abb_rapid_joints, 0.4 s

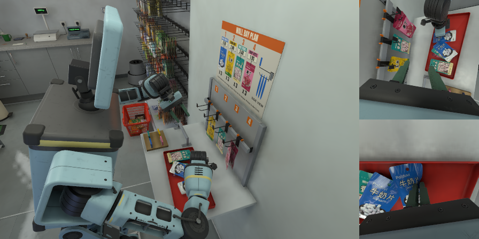R joints 78 25 -80 95 62 -89 -121, 456 -88 818, 0 1 -100, 15 -99 -1, 5. L joints 84 39 -44 130 68 -97 154, 450 123 1110, 46 -36 -81, -85 7 -51, 50. Torso joints 463. Base. Camera 207 -622 1674, 24 77 -59, 96 -29 0
T_ROB_R: MoveAbsJ [78.4,24.7,-79.7,95.1,62.0,-88.7,-120.6], vmax, fine, tool0;
T_ROB_R: g_MoveTo 5.5;
T_ROB_L: MoveAbsJ [83.5,38.9,-43.9,129.9,67.8,-97.1,154.3], vmax, fine, tool0;
T_ROB_L: g_MoveTo 49.7;
Set_torso [463.2];
Set_base [0.0,0.0,0.0];

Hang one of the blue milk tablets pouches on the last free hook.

T_ROB_R: MoveAbsJ [78.4,24.6,-79.7,94.9,62.0,-88.7,-120.8], vmax, fine, tool0;
T_ROB_R: g_MoveTo 0.5;
Set_base [0.1,0.0,0.0];
